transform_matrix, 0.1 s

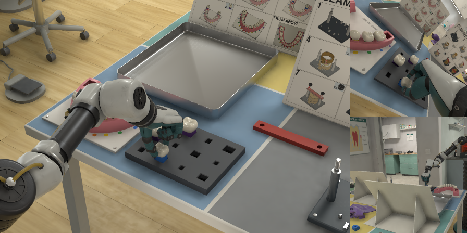R 446 -533 52, -2 -7 -100, 98 -21 0, 14, tips 15 26 124, 15 66 125, 7 44 70, -10 40 62, -21 39 56. Base. Camera -440 -964 884, 73 32 -60, 39 -92 -2
matrix: 0.212 0.977 -0.016 0.446 0.975 -0.212 -0.071 -0.533 -0.073 -0.001 -0.997 0.052; gripper: 0.014; thumb: 0.015 0.026 0.124; index: 0.015 0.066 0.125; middle: 0.007 0.044 0.070; ring: -0.010 0.040 0.062; little: -0.021 0.039 0.056
base: 0.000 0.000 0.000

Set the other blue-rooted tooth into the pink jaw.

matrix: 0.280 0.960 -0.021 0.448 0.957 -0.281 -0.069 -0.530 -0.072 -0.001 -0.997 0.087; gripper: 0.000; thumb: 0.016 0.036 0.122; index: 0.017 0.056 0.123; middle: 0.007 0.044 0.068; ring: -0.010 0.040 0.060; little: -0.020 0.040 0.054
